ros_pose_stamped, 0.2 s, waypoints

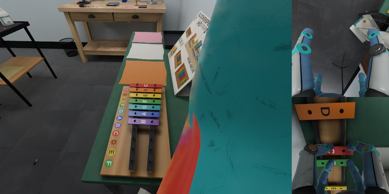R -24 -630 44, 0 -1 -100, 95 -32 0, 42, tips 0 -28 123, 27 0 123, 0 28 123, -28 0 123. L 485 271 508, 0 -1 -100, 0 -100 1, 126, tips 0 73 123, 73 0 123, 0 -73 123, -73 0 123. Base. Head -60 45. Camera 117 -71 424, 35 -61 -71, -87 -50 0
right_pose: {position: {x: -0.0240, y: -0.6296, z: 0.0443}, orientation: {x: 0.813, y: 0.582, z: -0.002, w: 0.003}}
right_gripper: {position: 0.0420}
right_thumb: {thumb_x: 0.0000, thumb_y: -0.0278, thumb_z: 0.1230}
right_index: {index_x: 0.0275, index_y: 0.0000, index_z: 0.1231}
right_middle: {middle_x: 0.0000, middle_y: 0.0276, middle_z: 0.1230}
right_ring: {ring_x: -0.0279, ring_y: 0.0000, ring_z: 0.1231}
left_pose: {position: {x: 0.4847, y: 0.2709, z: 0.5084}, orientation: {x: 1.000, y: 0.001, z: -0.002, w: 0.004}}
left_gripper: {position: 0.1261}
left_thumb: {thumb_x: 0.0000, thumb_y: 0.0727, thumb_z: 0.1231}
left_index: {index_x: 0.0728, index_y: 0.0000, index_z: 0.1231}
left_middle: {middle_x: 0.0000, middle_y: -0.0728, middle_z: 0.1231}
left_ring: {ring_x: -0.0728, ring_y: 0.0000, ring_z: 0.1231}
base: {forward: 0.0000, left: 0.0000, turn_left: 0.000}
head: {pan: -1.047, tilt: 0.784}

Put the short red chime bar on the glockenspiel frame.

right_pose: {position: {x: -0.0236, y: -0.6305, z: 0.0408}, orientation: {x: 0.812, y: 0.584, z: -0.003, w: 0.004}}
right_gripper: {position: 0.0419}
right_thumb: {thumb_x: 0.0000, thumb_y: -0.0270, thumb_z: 0.1233}
right_index: {index_x: 0.0274, index_y: 0.0000, index_z: 0.1232}
right_middle: {middle_x: 0.0000, middle_y: 0.0275, middle_z: 0.1231}
right_ring: {ring_x: -0.0278, ring_y: 0.0000, ring_z: 0.1232}
left_pose: {position: {x: 0.4845, y: 0.2709, z: 0.5085}, orientation: {x: 1.000, y: 0.001, z: -0.003, w: 0.004}}
base: {forward: 0.0002, left: -0.0001, turn_left: 0.000}
head: {pan: -1.047, tilt: 0.783}
